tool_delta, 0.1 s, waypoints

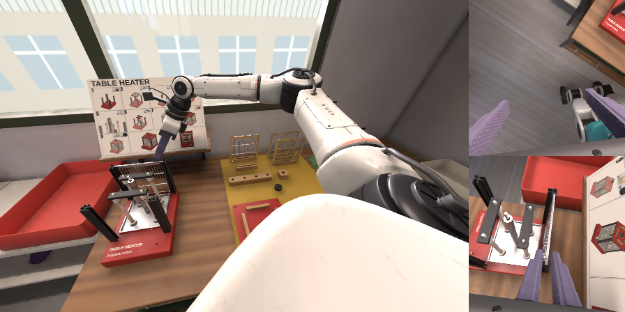R -272 329 454, -53 85 -6, -17 -4 98, 14. L -448 116 -149, 0 100 0, 63 0 78, 128. Base. Head -51 37. Camera 589, 0 60 80, 100 0 0

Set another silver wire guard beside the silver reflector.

R430504459500496500500 L500501500500500500500 B500500500 E500500
